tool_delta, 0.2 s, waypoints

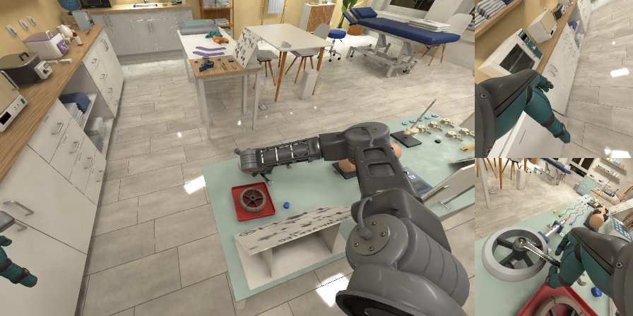R 109 687 547, -8 99 14, 83 -1 56, 14, tips 17 28 105, 17 71 109, 7 44 73, -10 40 65. L -410 376 91, 0 100 0, 86 0 -51, 96, tips 15 12 123, 21 -106 124, 4 -106 125, -13 -107 122. Head -60 47. Camera 766, 0 73 68, 100 0 0

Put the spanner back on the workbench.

R500501500500500500502t500496502i501495499m500499502r500500502 L500500500 E501500
